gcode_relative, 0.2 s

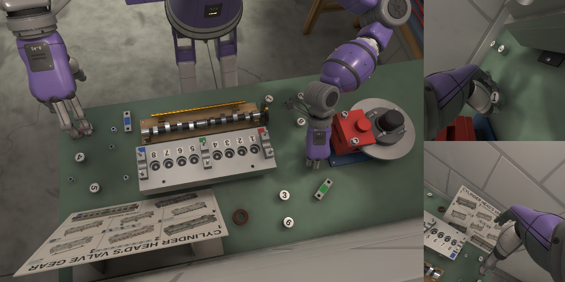R 427 -326 400, 0 0 -100, 100 0 0, 96, tips 15 -12 123, 23 106 124, 6 106 125, -10 40 67. L 508 233 28, 7 25 -97, -97 26 0, 23, tips 15 -28 124, 23 -67 125, 7 -65 125, -10 -42 56. Base. Camera 720 -148 868, -35 9 -93, 18 98 3

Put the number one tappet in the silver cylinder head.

T2 G91 G1 X-1.3 Y-7.9 Z34.2 A-0.2 B0.1 C-0.5 S7.9
